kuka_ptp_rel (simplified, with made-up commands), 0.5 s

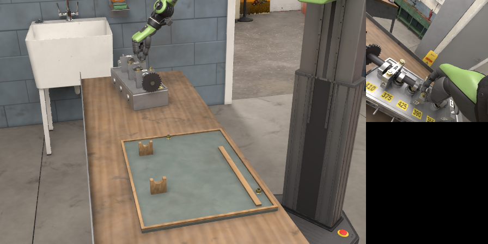R joints -59 97 80 -7 118, 367 -623 1020, -1 -2 -100, 89 -45 0, 0, tips 6 41 124, 25 55 125, 7 45 70, -11 42 62. Torso joints 907. Base. Camera 1548 728 1562, -66 -62 -43, -68 73 -1

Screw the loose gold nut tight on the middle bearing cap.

PTP_REL {A1 0.06, A2 -0.08, A3 -0.02, A4 0.03, A5 -0.09}
SET_thumb({thumb_x 2.9, thumb_y -1.4, thumb_z -0.1})
SET_index({index_x -3.2, index_y 0.8, index_z 0.1})
